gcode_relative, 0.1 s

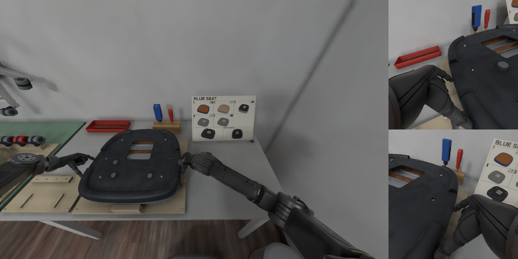R 496 60 881, -3 50 -87, 100 1 -3, 59, tips 12 -13 102, 14 81 106, 6 36 62, -8 34 55, -17 33 50. L 489 524 882, -3 -49 -87, -100 0 4, 58, tips 12 12 103, 14 -82 106, 5 -37 63, -9 -34 56, -18 -33 50. Base. Head 0 42. Camera 135 1 1444, 74 0 -67, 0 -100 0

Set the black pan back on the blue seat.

T1 G91 G1 X0.3 Y-0.3 Z-1.1 A0.0 B0.0 C0.0 S43.6
T1 M100 (index) -1.2 1.0 -0.5
T2 G91 G1 X0.4 Y-0.5 Z-1.3 A0.0 B0.0 C0.0 S43.4
